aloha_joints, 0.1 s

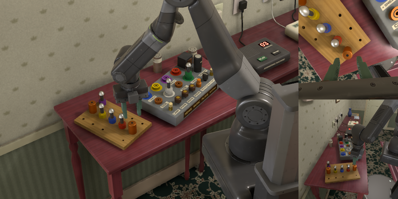R joints -59 39 103 0 38 60, 329 325 904, 0 0 -100, 0 -100 0, 38. Torso joints 494. Camera -954 607 2025, 75 -20 -63, -28 -96 -3
[-1.033, 0.676, 1.795, -0.004, 0.667, 1.041, 0.35, 0.494]

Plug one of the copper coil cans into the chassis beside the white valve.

[-1.039, 0.694, 1.795, 0.003, 0.646, 1.041, 0.35, 0.494]
